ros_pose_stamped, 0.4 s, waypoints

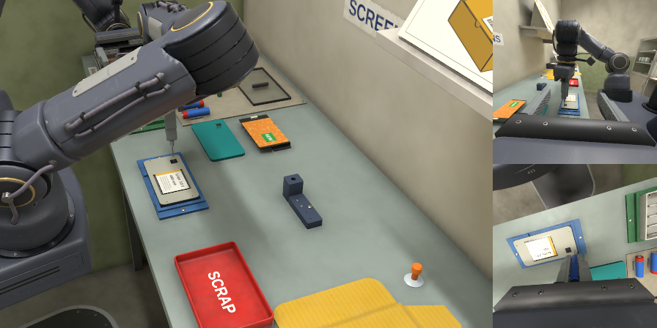R 369 -73 78, 0 0 -100, 38 93 0, 12. L 371 100 163, -21 -98 0, -98 21 0, 94. Base. Camera -14 -908 640, 46 68 -58, 83 -55 1
right_pose: {position: {x: 0.3695, y: -0.0733, z: 0.0776}, orientation: {x: 0.192, y: 0.981, z: 0.001, w: 0.001}}
right_gripper: {position: 0.0121}
left_pose: {position: {x: 0.3712, y: 0.1002, z: 0.1633}, orientation: {x: 0.444, y: -0.549, z: 0.447, w: 0.549}}
left_gripper: {position: 0.0936}
base: {forward: 0.0000, left: 0.0000, turn_left: 0.000}

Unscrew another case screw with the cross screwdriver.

right_pose: {position: {x: 0.3697, y: -0.0739, z: 0.0796}, orientation: {x: 0.390, y: 0.921, z: 0.000, w: -0.001}}
right_gripper: {position: 0.0003}
left_pose: {position: {x: 0.3712, y: 0.1003, z: 0.1638}, orientation: {x: 0.449, y: -0.549, z: 0.447, w: 0.545}}
base: {forward: 0.0001, left: 0.0002, turn_left: 0.000}
